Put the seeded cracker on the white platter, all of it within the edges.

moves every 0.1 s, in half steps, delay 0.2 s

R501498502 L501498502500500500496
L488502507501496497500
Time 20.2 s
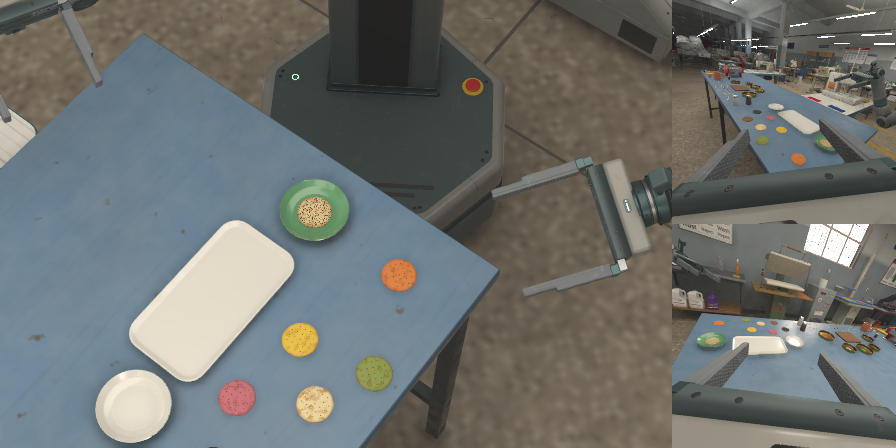C562 R392832475544533417414489450128e376881574 L551838420405522479474472592128e644854508

L470508516505490491491
L445516529509482484500
L421524540512476476493
L405530549514470471500
L399534554514468471494
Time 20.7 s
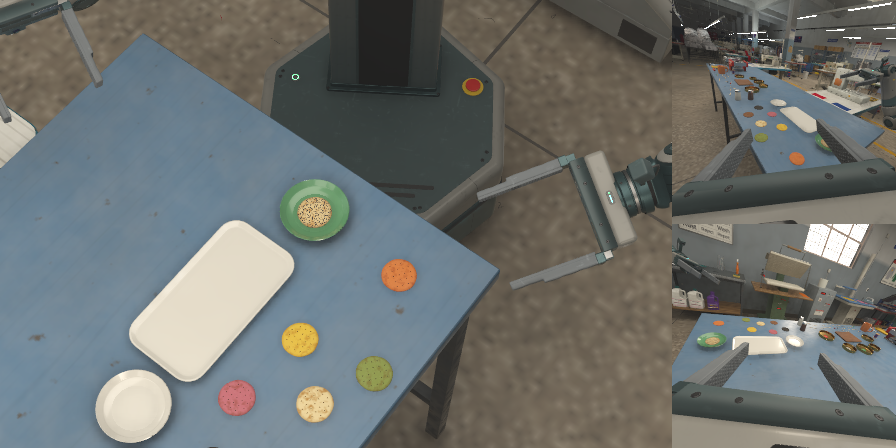C562 R392832475544533417414489450128e376881574 L545840423408528474466471589110e646852509

L398534556514468471500e471478455
L398534558514468471493e443494439
L398534556516466470500
L401536553515466468493
L402538552515464468500
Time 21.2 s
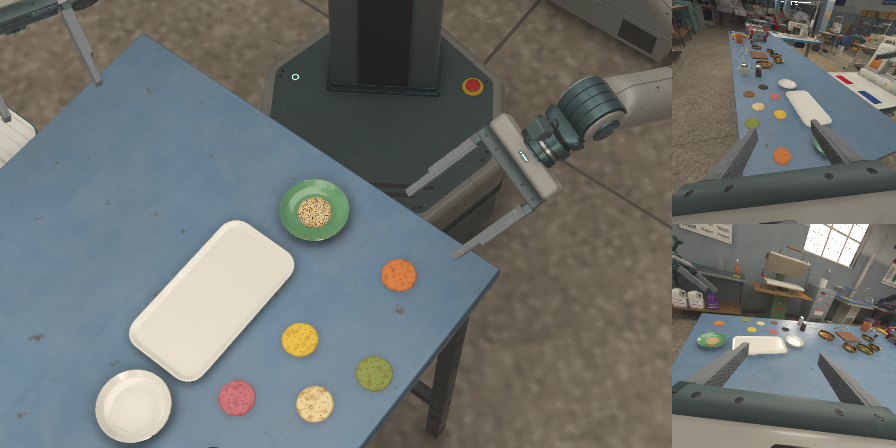C562 R392832475544533417414489450128e376881574 L524848434424551460441472576098e644847503

L403540554515464468493
L404542556516464470500
L407542557516466470494
L409548558515466468500e316484429
L411554557515466468494e325454435
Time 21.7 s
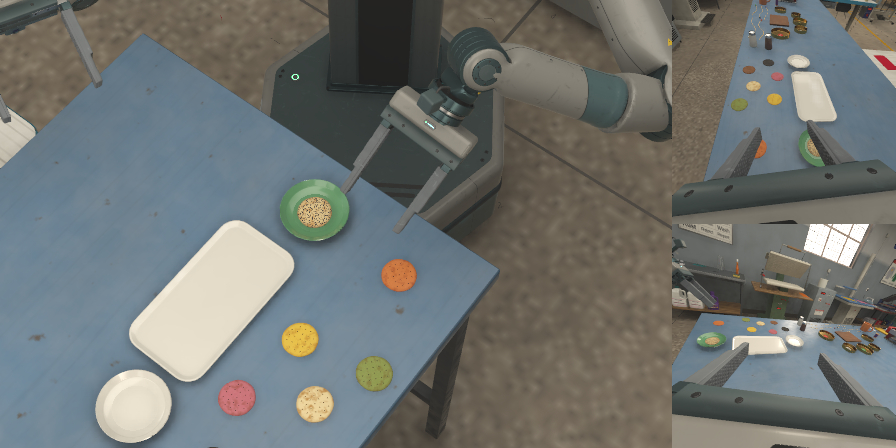C562 R392832475544533417414489450128e376881574 L503857444448570451420480556078e617848484

L420560554513468469500e344432444
L432562547512472471500e366424457
L454560536512476476500e397432470
L471554525510480481492e425444480
L488544513506486489500e454456488
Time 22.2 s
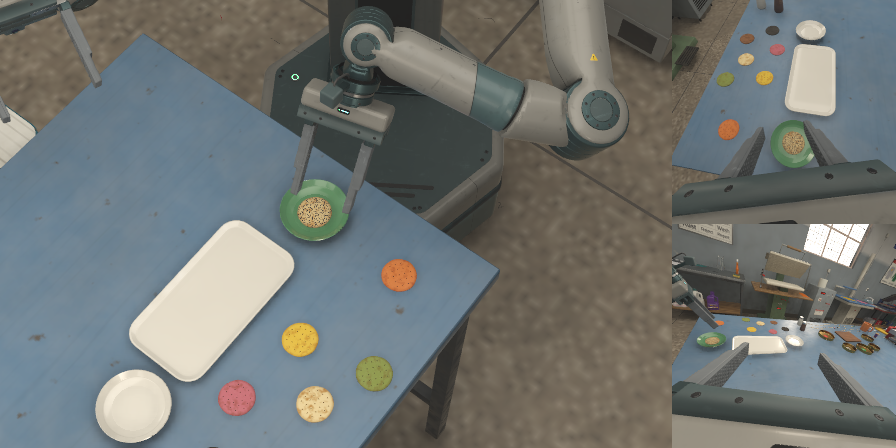C562 R392832475544533417414489450128e376881574 L486869455476583450406494535072e583839471

L497532508e480470493
L501520504e494480496
L501508504502500499500e499492498
hold
L501498502500502500492
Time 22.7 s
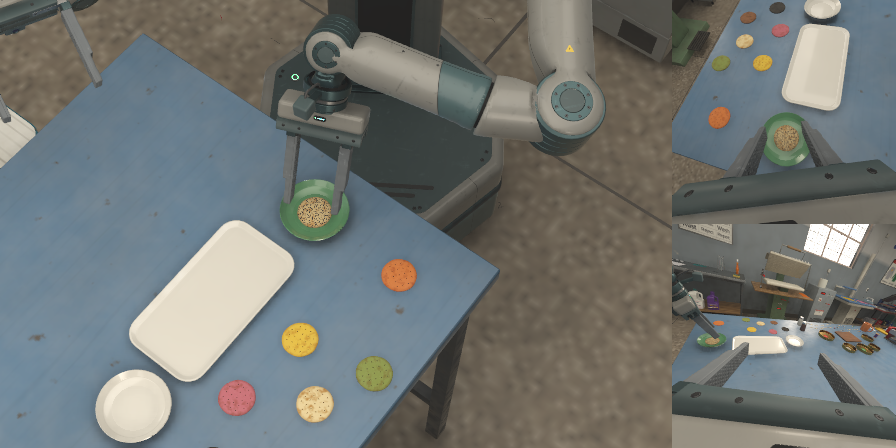C562 R392832475544533417414489450128e376881574 L483877457486586451404500527064e573831468

hold
L501498502500500500500
hold
hold
L503498501
hold
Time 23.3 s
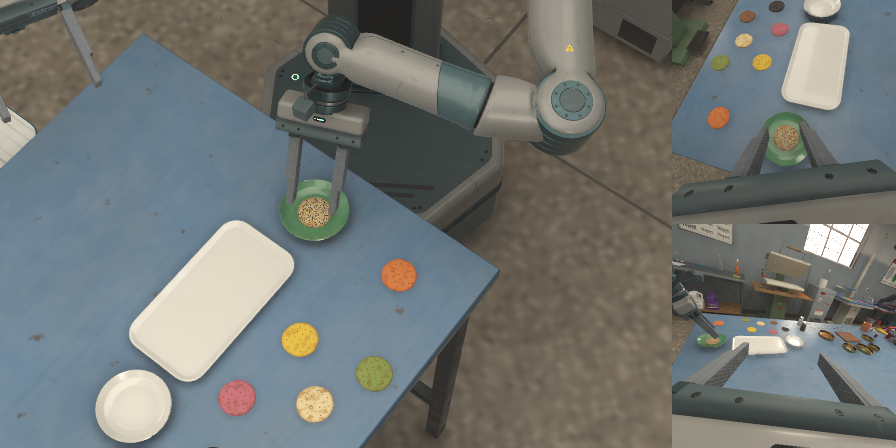C562 R392832475544533417414489450128e376881574 L483878457486587452404500527056e573830468

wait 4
L503498503
L503496503
hold
hold
hold
L503502501
L501520502
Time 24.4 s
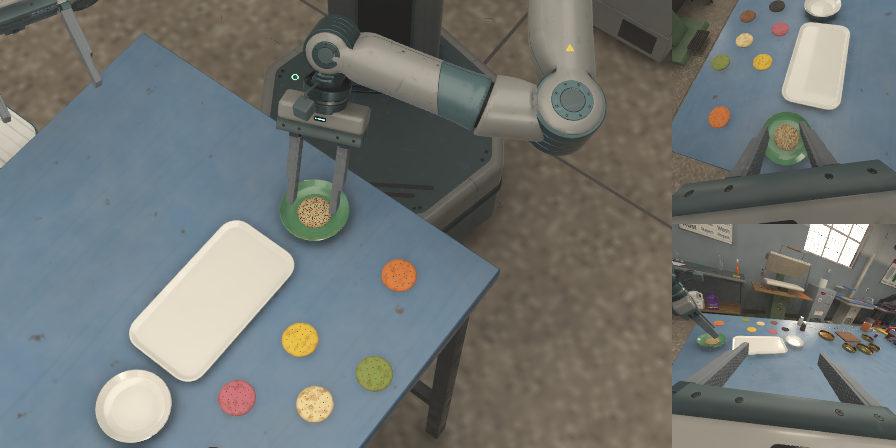C562 R392832475544533417414489450128e376881574 L483877457487587452404500527056e574830468

L501540502
L501546502
L501540502
L501526502
L501518502
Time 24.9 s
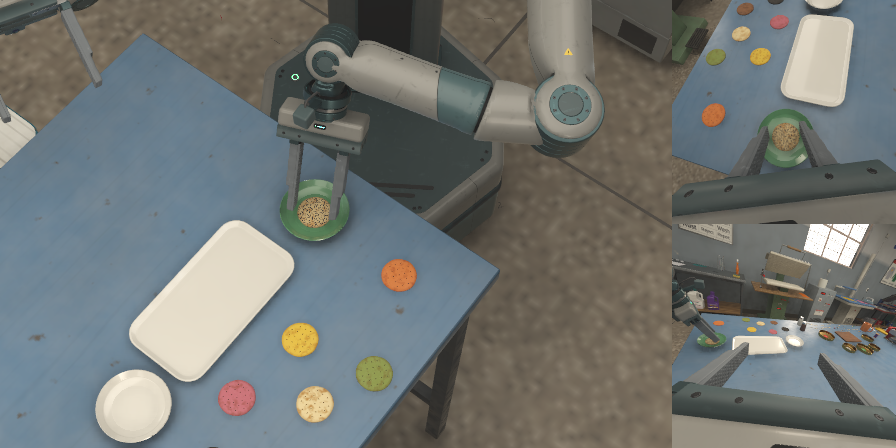C562 R392832475544533417414489450128e376881574 L483883457487587452404500527056e574833469

L503512501
L503508501
hold
hold
L503506501500500500497
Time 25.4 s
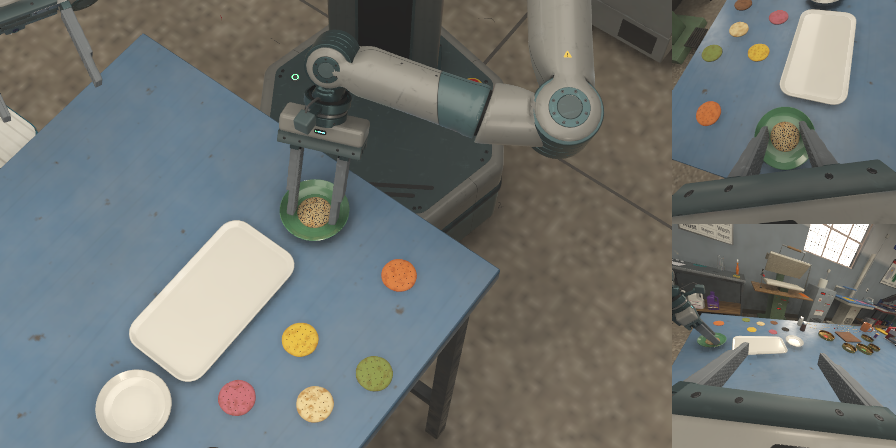C562 R392832475544533417414489450128e376881574 L483886457486586452404500527056e574836470

L503506501500500500508
hold
L503504501502500499497
hold
hold
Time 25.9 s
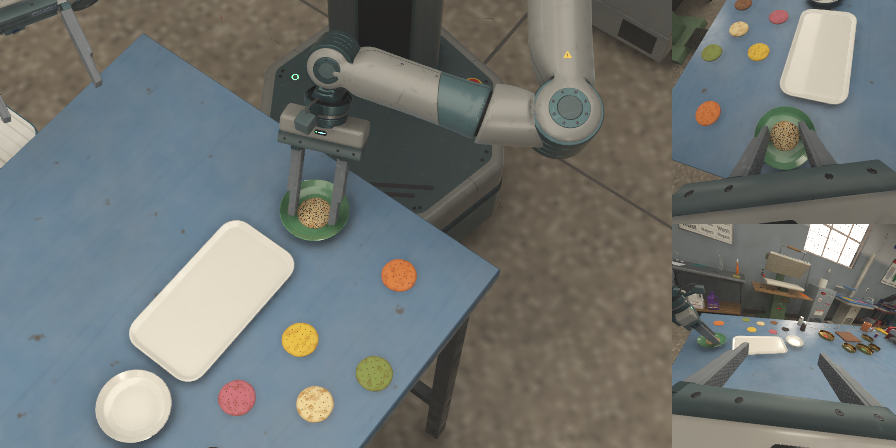C562 R392832475544533417414489450128e376881574 L483887457486586451404500527054e574836470

L503502501500500500496
L503502501500500500508
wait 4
L501500502500500500504
L501496502
L501490502
L503486501
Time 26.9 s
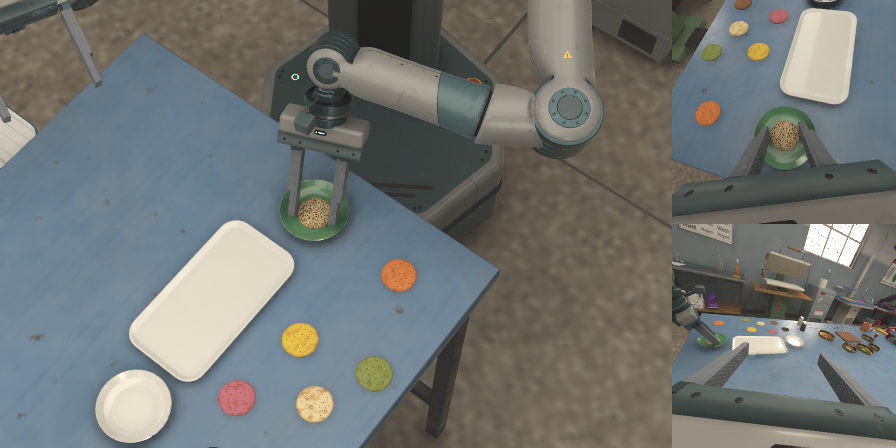C562 R392832475544533417414489450128e376881574 L483887457486586452404500527054e574836470

L503486501
hold
hold
hold
L497476497
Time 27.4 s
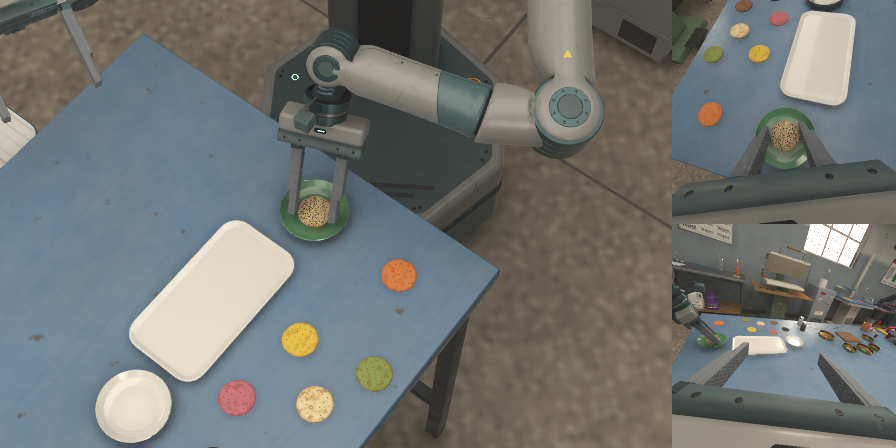C562 R392832475544533417414489450128e376881574 L483885457486587452404500527053e574835469

L487454488
L462442466
L438444443498502501500
L419458423
L409472414
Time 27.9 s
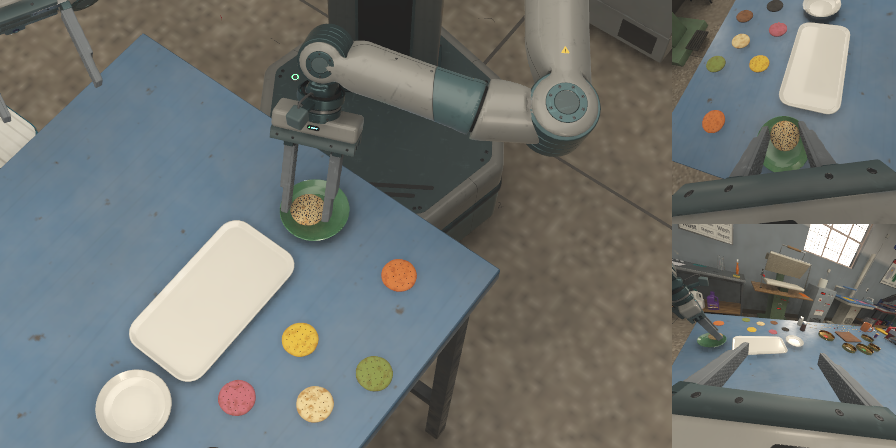C562 R392832475544533417414489450128e376881574 L479879453486587452404500527053e572832469

L405488409497502503500
L403498410
L405510409495502504500
L406518411
L419530421494504502500
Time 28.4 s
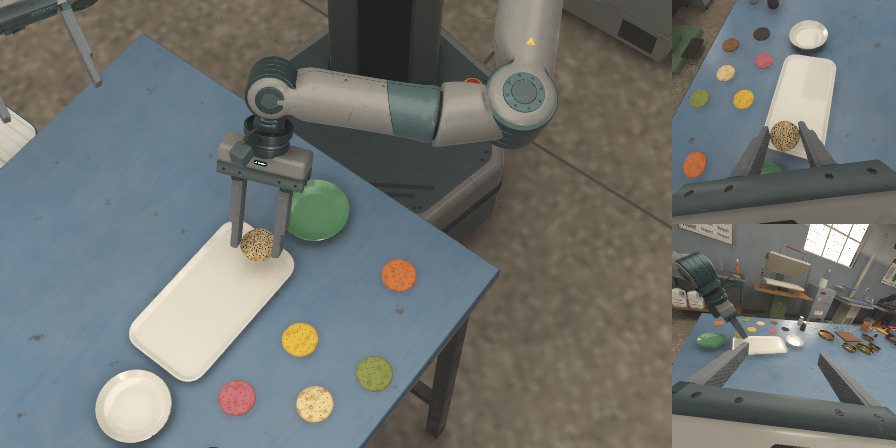C562 R392832475544533417414489450128e376881574 L460875435486587452404500528053e556826469

L433538434
L454542456
L472542473
L488532487
L498524494
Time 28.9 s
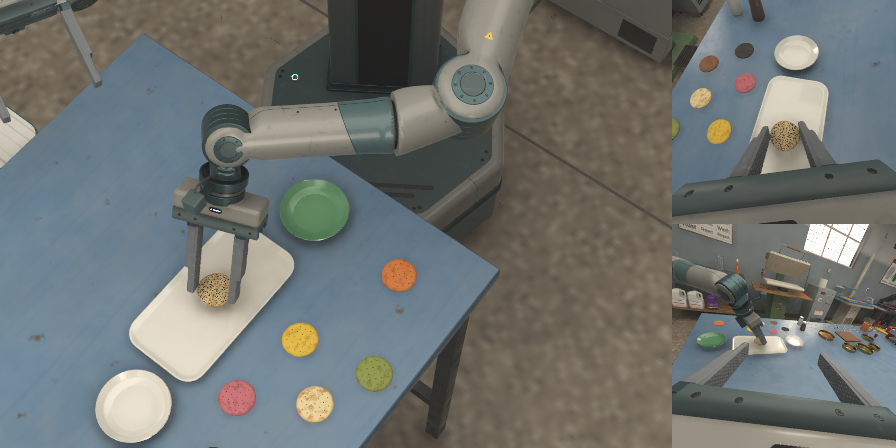C562 R392832475544533417414489450128e376881574 L445882421485586451405500530053e540826473

hold
L501506502
hold
hold
hold
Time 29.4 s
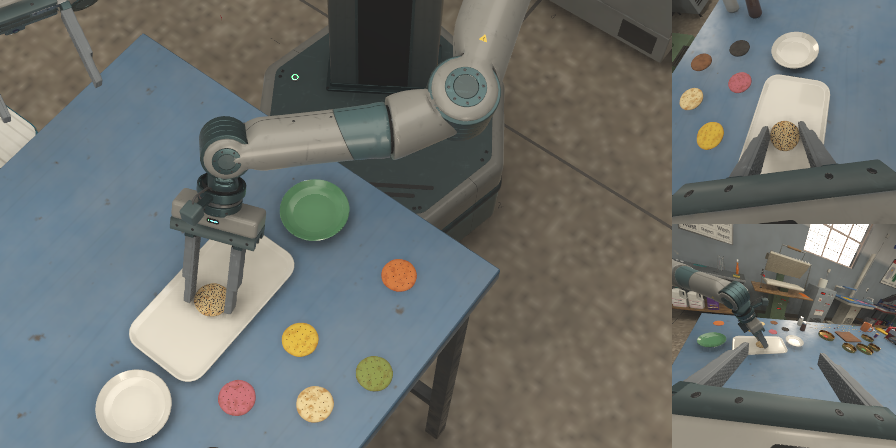C562 R392832475544533417414489450128e376881574 L444886420484585450405500530053e538829474

L503498501500500500510
hold
hold
hold
L503496501498500501510
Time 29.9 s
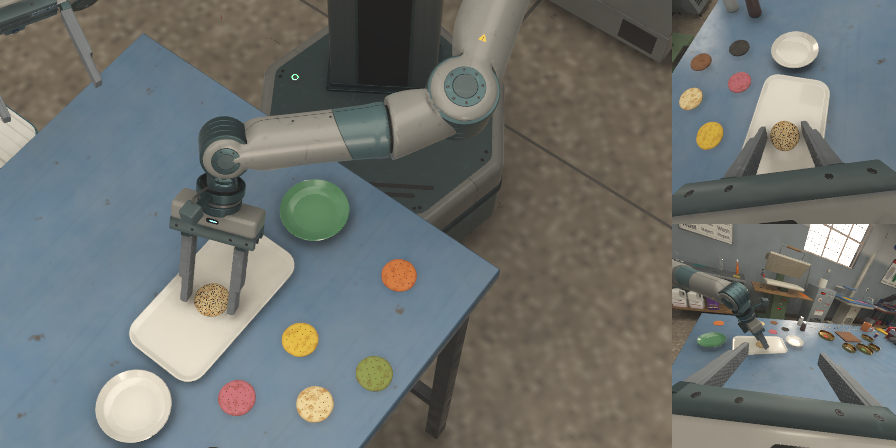C562 R392832475544533417414489450128e376881574 L444886420484585450405500530063e538829474

L503486503
L501472504500500500506
L503446507
L505426513500500500510
L509404527
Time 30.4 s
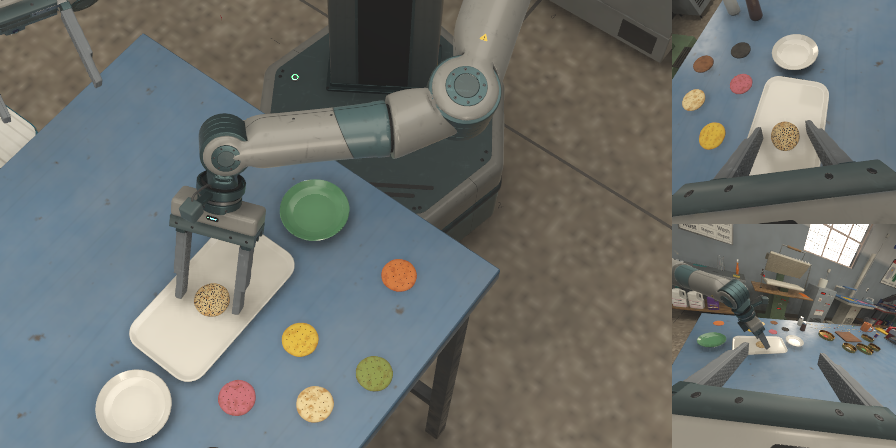C562 R392832475544533417414489450128e376881574 L444884420484585450405500530079e538828474

L515392537500500500506
L516398545
L515414543
L511446532
L507472517
